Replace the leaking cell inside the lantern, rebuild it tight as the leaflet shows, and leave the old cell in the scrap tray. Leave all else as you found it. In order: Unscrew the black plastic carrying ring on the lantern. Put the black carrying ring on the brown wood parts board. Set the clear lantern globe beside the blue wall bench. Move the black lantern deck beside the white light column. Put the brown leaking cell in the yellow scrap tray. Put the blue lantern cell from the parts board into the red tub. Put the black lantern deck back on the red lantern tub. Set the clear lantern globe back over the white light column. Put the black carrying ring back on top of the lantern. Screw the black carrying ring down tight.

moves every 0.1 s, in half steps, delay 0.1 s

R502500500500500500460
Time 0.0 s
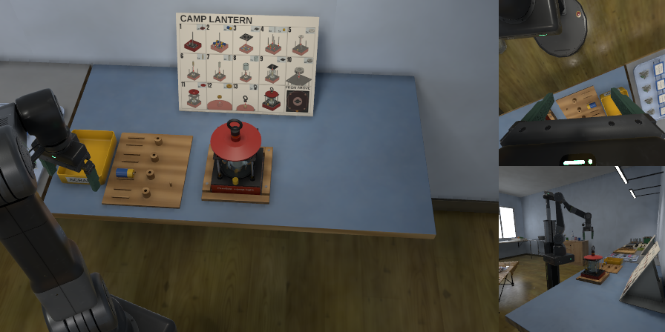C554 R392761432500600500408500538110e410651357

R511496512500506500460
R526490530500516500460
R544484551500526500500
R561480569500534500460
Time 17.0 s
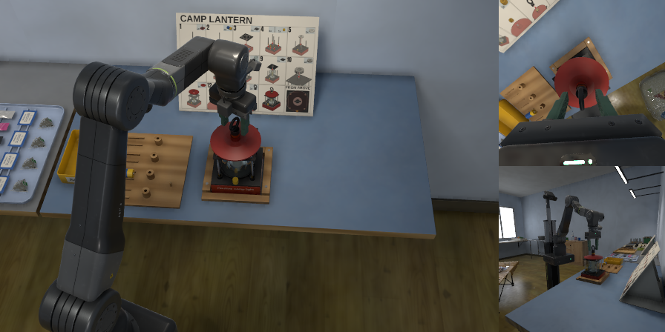C554 R483773481500600500583500445052e437673413

R500498498500506500500
R500498498500534500500
R500498498500566500500
R500498498500590500500
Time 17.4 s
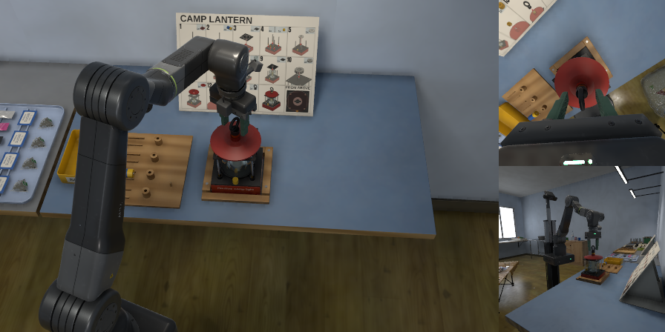C554 R483773481500600500577500436052e437673413

R500498498500602500500
R500498498500608500500
R498498499500610500500
R498498499500610500500
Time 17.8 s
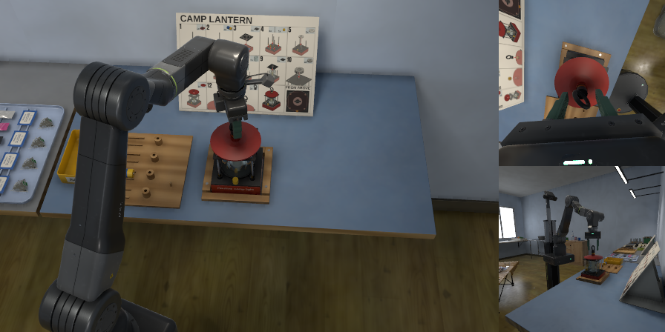C554 R483773481500600500515500401052e437673413

R500500498500610500500
R500500498500608500500
R500498498500608500500
R500498498500610500500
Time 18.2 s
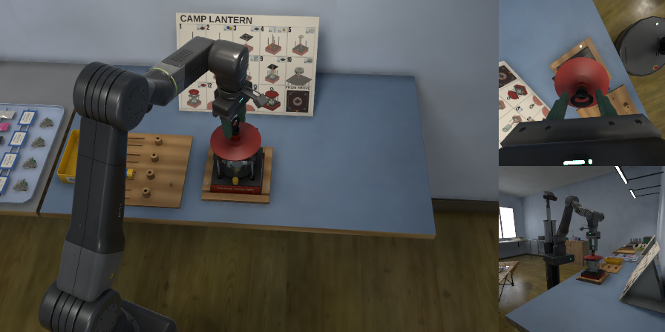C554 R483773481500600500439500421052e437673413

R500498498500610500500
R500498498500608500500
R498498499500608500500
R498498499500610500500
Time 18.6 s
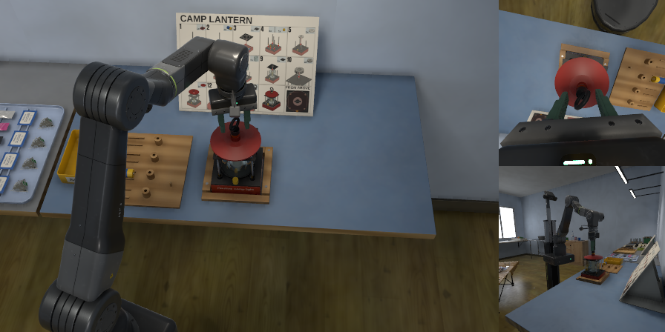C554 R483773481500600500400500490052e437672412

R500498498500610500500
R500498498500610500500
R500500498500610500500
R500500500500608500500
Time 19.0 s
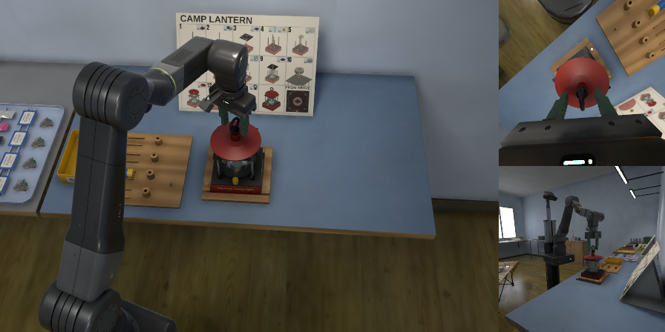C554 R483773481500600500425500566052e437672413

R500498498500608500500
R500498498500610500500
R500498498500610500500
R500500498502608500500
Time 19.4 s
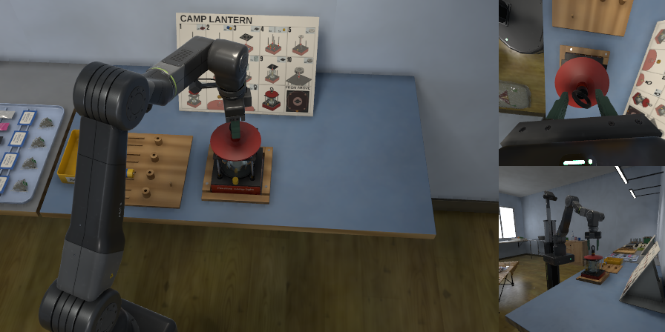C554 R483773481500600500486501599052e437673413

R498500499502608500500
R498498499500610500500
R500498498500610500500
R500498498500610500500
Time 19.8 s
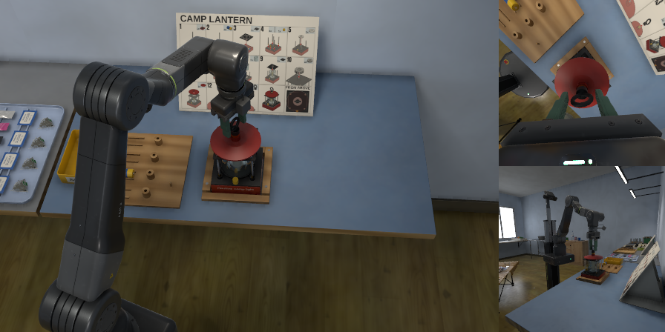C554 R483773481500600500570500572052e437673413

R500498498500608500500
R500498498500598500500
R500500498500582500500
R498498499502548500500
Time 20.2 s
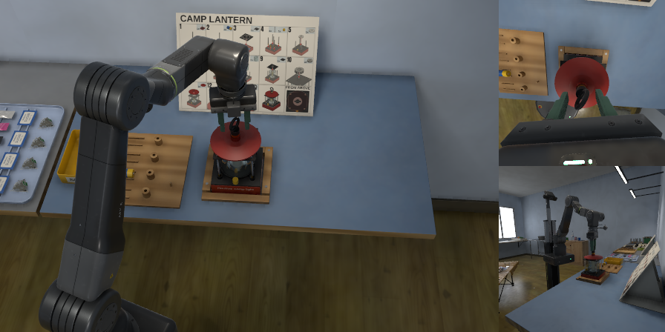C554 R483773481500600500600500510052e437673413

hold
R500498498500502500500
R500498498500500500460
R500500498500500500460
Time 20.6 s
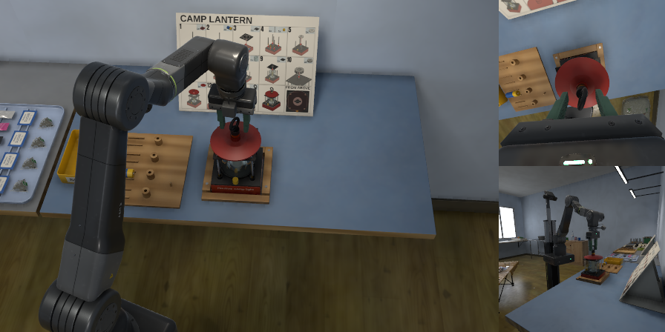C554 R483773481500600500598500480052e437673413

R498498499500500500460
hold
R500498498500500500471
hold
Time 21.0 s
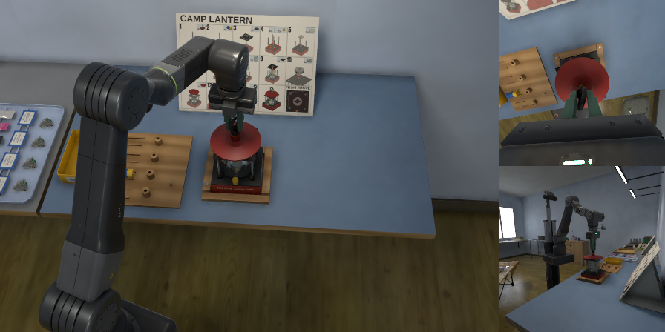C554 R483773482500600500598500480012e437673413

R500500498500494500500
R500500498500466500500
R500500498500434500500
R500500498500410500500
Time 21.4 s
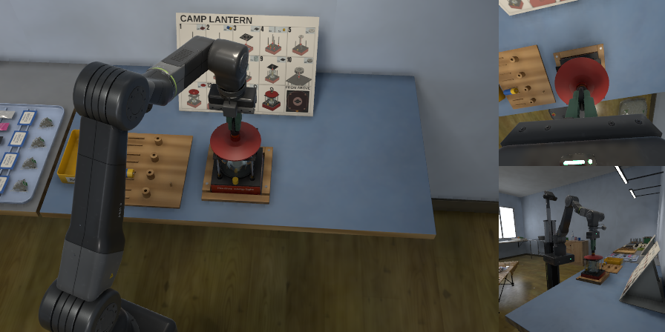C554 R483773482500600500599500490008e437673413

R500500498500396500500
R500500498500392500500
R500500498500390500500
R500500498500390500500
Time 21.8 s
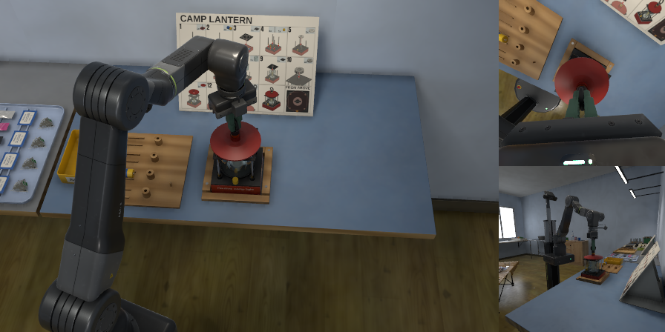C554 R483773482500600500581500559008e437673413

R500500498500390500500
R500500498500390500500
R500500498500392500500
R500500498500392500500
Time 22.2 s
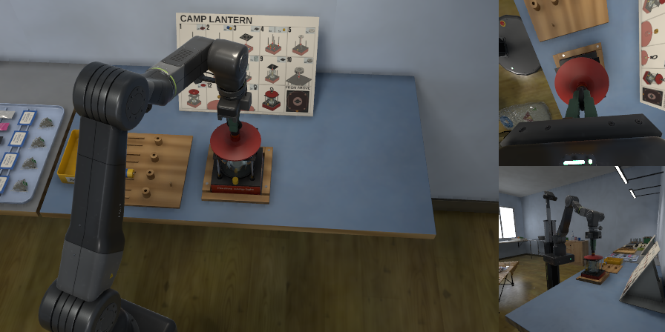C554 R483773481500600500522500597008e437673413

R500500498500390500500
R500500498500390500500
R500500498500390500500
R500500498500390500500
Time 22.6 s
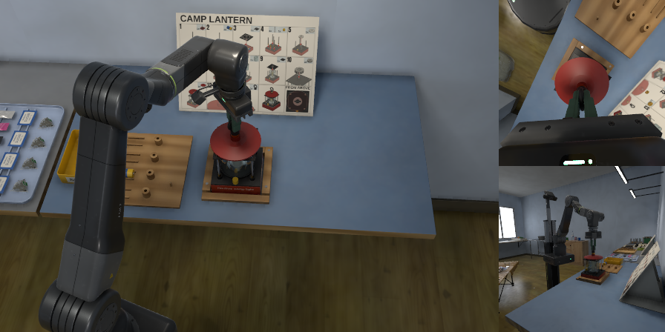C554 R483773481500600500437500577008e437673413

R500500498500390500500
R500500498500392500500
R500500498500392500500
R500500498500390500500
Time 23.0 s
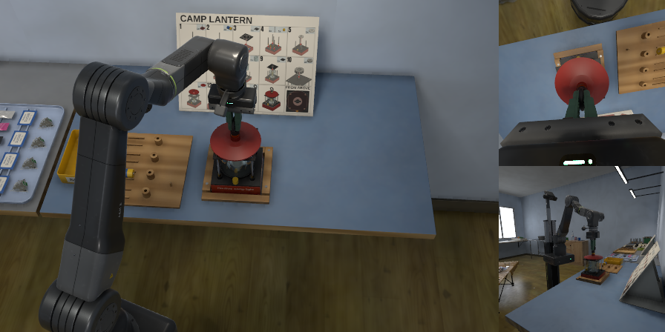C554 R483773481500600500400500507008e437673413

R500500498500390500500
R500500498500390500500
R500500498500390500500
R500500498500390500500
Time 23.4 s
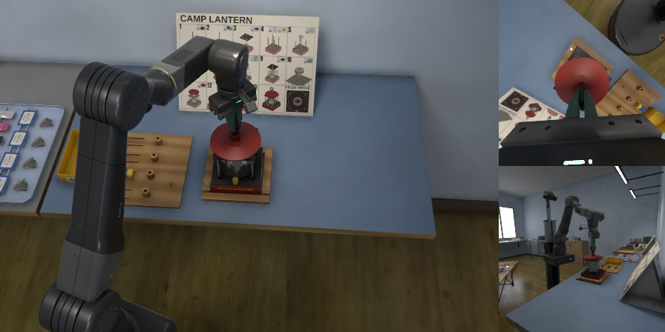C554 R483773481500600500420500440008e437673413

R498500499500392500500
R498500499500392500500
R498500499500390500500
R500500498500390500500
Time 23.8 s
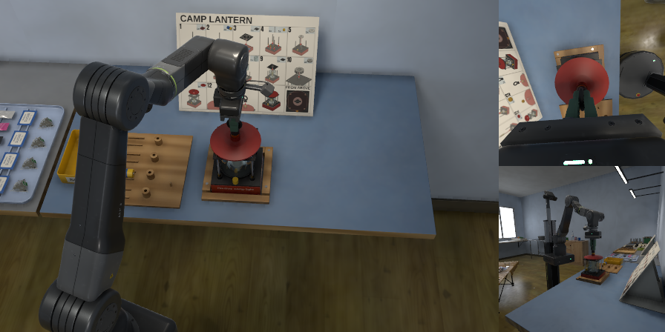C554 R483773481500600500498500400008e437673413

R500500498500392500500
R500500498500402500500
R500500498500418500500
R500500498500450500500
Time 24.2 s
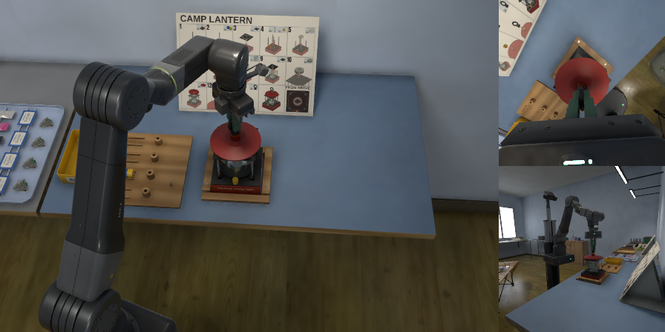C554 R483773482500600500563500422008e437673413

hold
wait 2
R500500498500500500540
R500500498500500500540
R500500498500500500540
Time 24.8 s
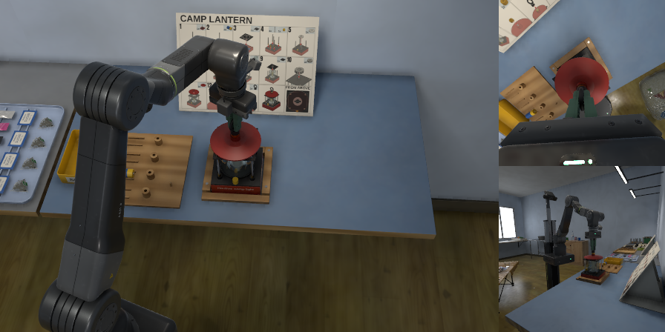C554 R483773482500600500583500445008e437673413

R500500498500500500540
R500498498500500500528
hold
hold
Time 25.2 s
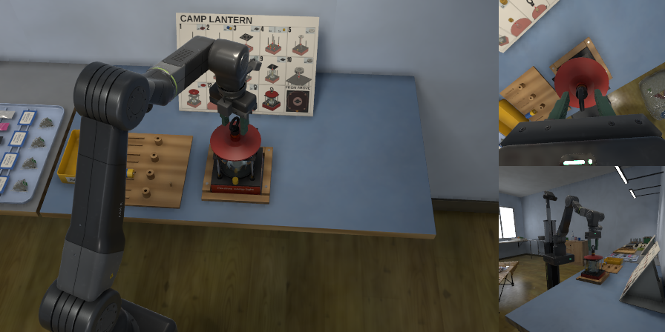C554 R483773481500600500583500445048e437673413

R498498499
R498498499500518500500
R500498498500550500500
R500498498500580500500
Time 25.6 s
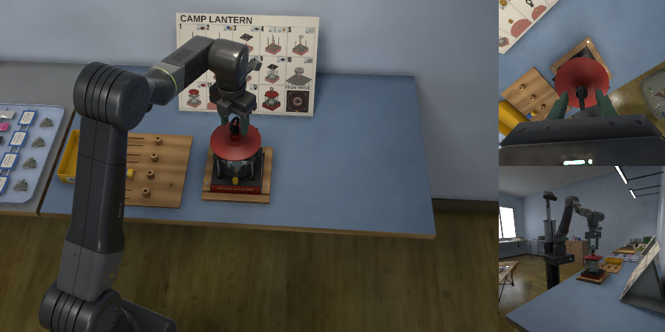C554 R483773482500600500581500441052e437673413

R500500498500598500500
R498500499500606500500
R500498498500610500500
R500498498500610498500
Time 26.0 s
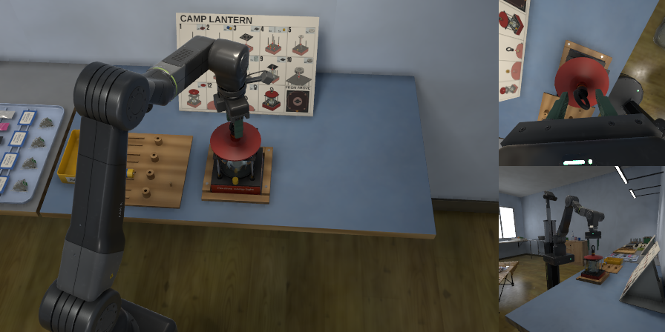C554 R483773482499600500525500403052e437673413

R500498498500610498500
R498498499500608500500
R500498498500608500500
R500498498500610500500
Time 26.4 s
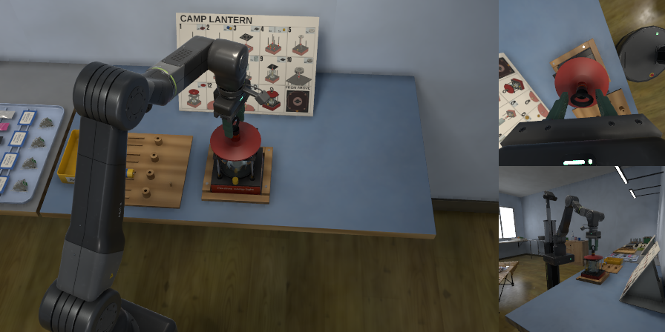C554 R483773481500600500447500415052e437673413

R500500498500610500500
R500500498500610500500
R500498498500608500500
R498498499500608500500
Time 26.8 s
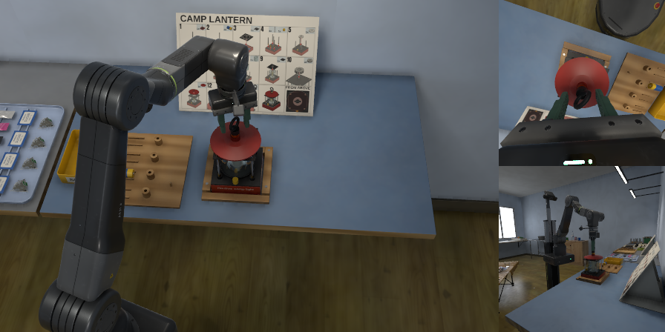C554 R483773481500600500404500471052e437673413

R498498499500610500500
R500500498500610500500
R500498498500608500500
R500498498500608500500
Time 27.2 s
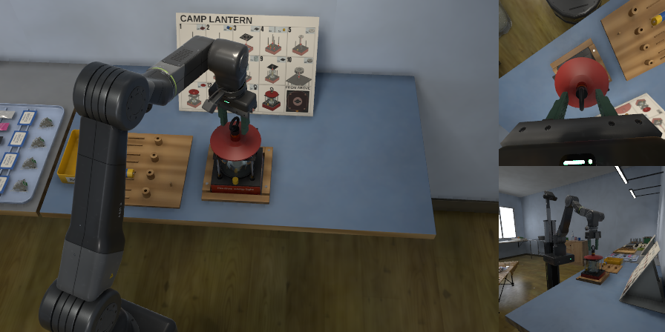C554 R483773481500600500418500558052e437673413

R500498498500610500500
R500500498500610500500
R500498498500610500500
R498498499500610500500
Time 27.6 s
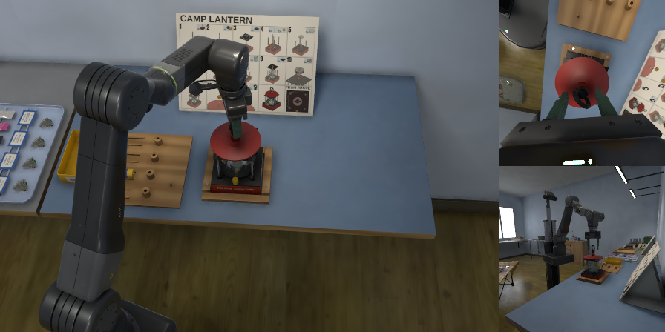C554 R483773481500600500476500597052e437673413

R498498499500608500500
R500500498500608500500
R500498498500610498500
R500498498500610498500
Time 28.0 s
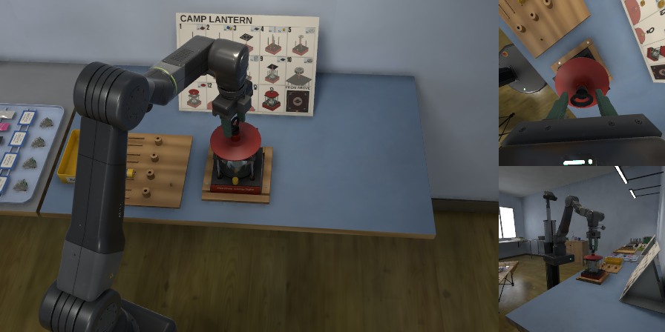C554 R483773481499600500562501578052e437673413

R498498499502608500500
R500500498502602500500
R500498498500592500500
R500498498500568500500
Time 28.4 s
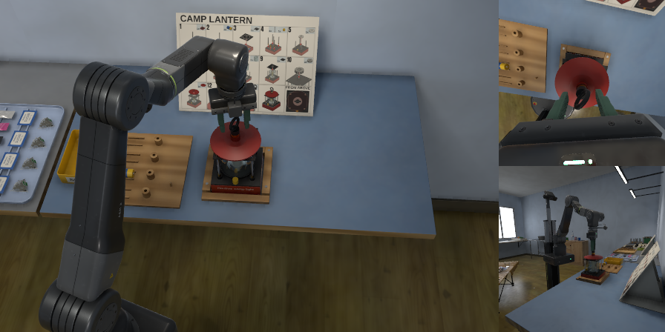C554 R483773481500600500599500510052e437673413

R500498498500532500500
hold
hold
R498500499500500500460
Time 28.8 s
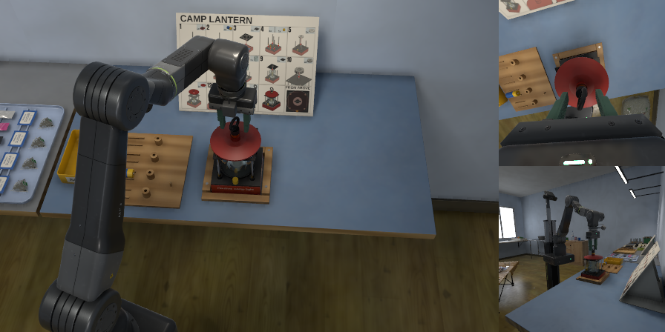C554 R483773481500600500598500480052e437673413

R498498499500500500460
R500498498500500500460
hold
hold
R498500499500500500467
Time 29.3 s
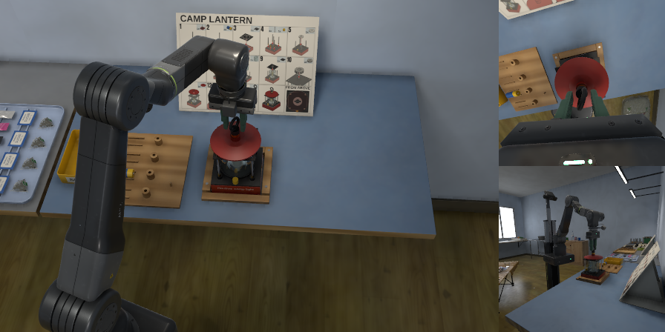C554 R483773481500600500598500480033e437673413

hold
hold
R500498498
hold
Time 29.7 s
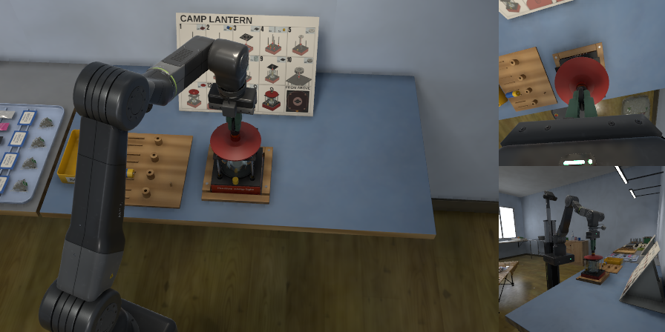C554 R483773481500600500598500480008e437673413

R500498498502480500500
R500498498502448500500
R500498498500420500500
R500498498500402500500
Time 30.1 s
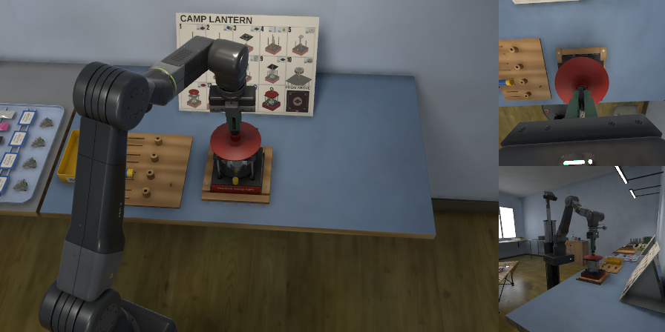C554 R483773481500600500600500497008e437673413

R500498498500394500500
R500498498500392500500
R500498498500392500500
R498498499500390500500
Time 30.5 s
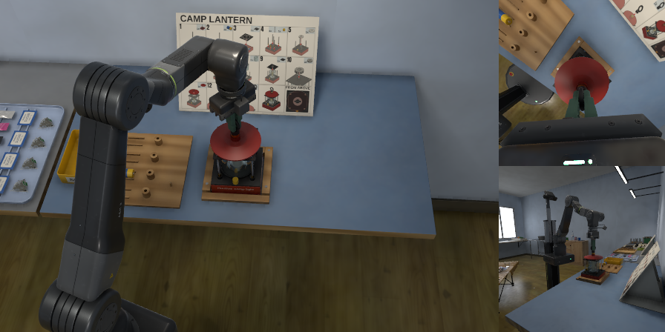C554 R483773481500600500567500574008e437673413

R498498499500390500500
R500498498500390500500
R500498498500390500500
R500498498500392500500
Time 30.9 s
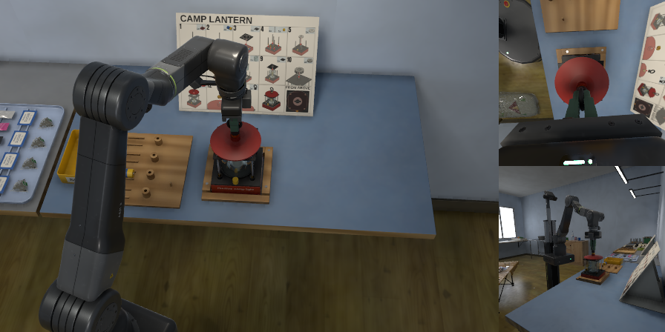C554 R483773481500600500492500600008e437672413

R500498498500392500500
R500498498500390500500
R500498498500390500500
R500498498500390500500
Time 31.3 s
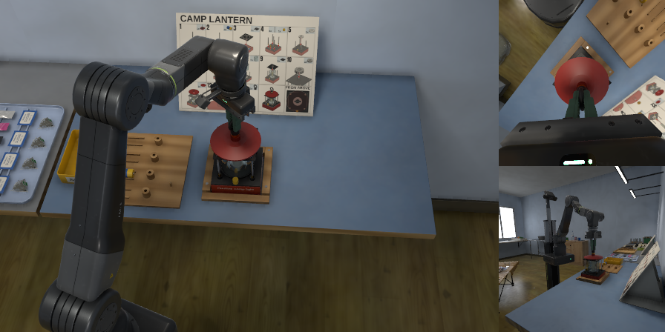C554 R483773482500600500422500563008e437672412

R500498498500390500500
R500498498500390500500
R500498498500390500500
R500498498500392500500
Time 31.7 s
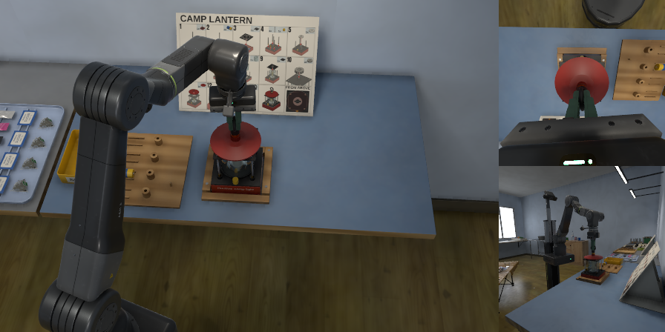C554 R483773482500600500400500497008e437672412

R500498498500392500500
R500498498500390500500
R500498498500390500500
R500498498500390500500
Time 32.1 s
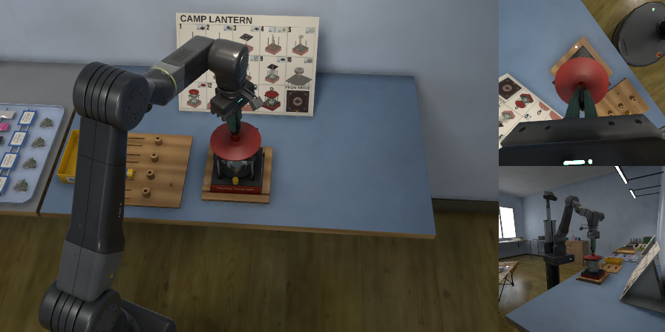C554 R483773481500600500442500419008e437673413

R500498498500390500500
R500498498500390500500
R500498498500390500500
R500498498500392500500
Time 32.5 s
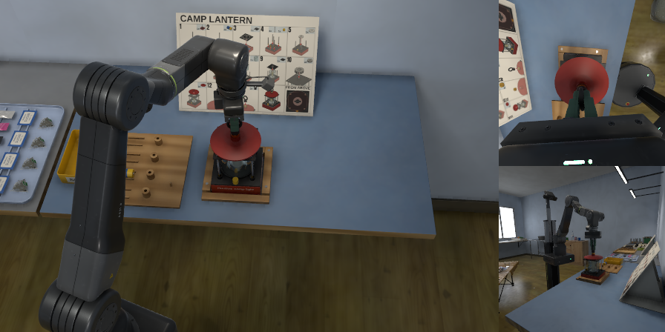C554 R483773481500600500509500400008e437673413

R500498498502398500500
R500498498502408500500
R500498498500432500500
R500498498500468500500
